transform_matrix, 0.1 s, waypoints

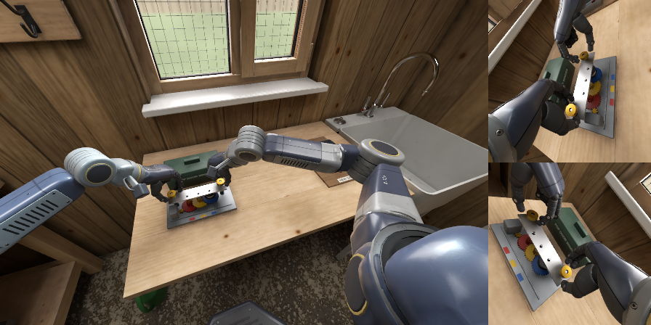R 506 -70 89, 0 0 -100, 86 50 0, 34, tips 12 23 124, 23 72 126, 6 71 125, -9 40 62, -21 40 56. L 501 96 88, -1 0 -100, -62 79 0, 34, tips 17 -23 124, 24 -73 125, 6 -72 125, -10 -40 62, -21 -40 56. Base. Head -18 43. Camera 112 -26 544, 69 -23 -69, -31 -95 0
right matrix: -0.503 0.864 0.000 0.506 0.864 0.503 0.000 -0.070 0.000 0.000 -1.000 0.089; gripper: 0.034; thumb: 0.012 0.023 0.124; index: 0.023 0.072 0.126; middle: 0.006 0.071 0.125; ring: -0.009 0.040 0.062; little: -0.021 0.040 0.056
left matrix: -0.787 -0.616 -0.006 0.501 -0.616 0.787 -0.001 0.096 0.005 0.003 -1.000 0.088; gripper: 0.034; thumb: 0.017 -0.023 0.124; index: 0.024 -0.073 0.125; middle: 0.006 -0.072 0.125; ring: -0.010 -0.040 0.062; little: -0.021 -0.040 0.056
base: 0.000 0.000 0.000
head: -0.318 0.759

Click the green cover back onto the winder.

right matrix: -0.516 0.856 -0.003 0.506 0.856 0.516 0.005 -0.071 0.006 0.000 -1.000 0.088; gripper: 0.038; thumb: 0.014 0.021 0.125; index: 0.024 0.073 0.125; middle: 0.006 0.073 0.125; ring: -0.009 0.040 0.064; little: -0.021 0.040 0.057
left matrix: -0.777 -0.629 -0.006 0.502 -0.629 0.777 0.000 0.096 0.005 0.004 -1.000 0.089; gripper: 0.038; thumb: 0.015 -0.020 0.125; middle: 0.007 -0.073 0.126; ring: -0.010 -0.040 0.065; little: -0.021 -0.040 0.057
head: -0.314 0.759
